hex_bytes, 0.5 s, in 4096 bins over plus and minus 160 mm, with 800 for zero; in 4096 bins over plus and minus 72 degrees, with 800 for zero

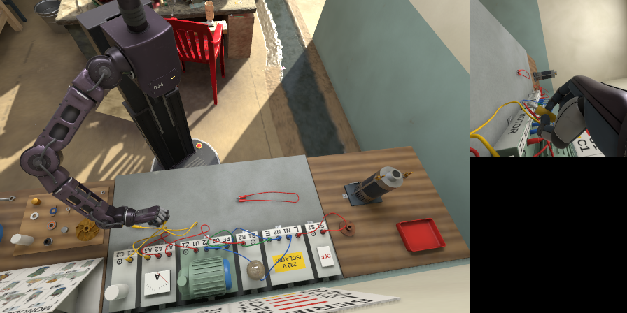R -229 901 177, 65 68 -34, 73 -42 54, 2, tips 15 27 91, 16 45 93, 5 38 52, -8 36 47, -18 35 42. Base. Camera 1026, 3 89 46, 100 -3 0

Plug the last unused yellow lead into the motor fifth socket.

4717FEB93A1056875AFFF800800800800800800800800800800800800800800800800800800
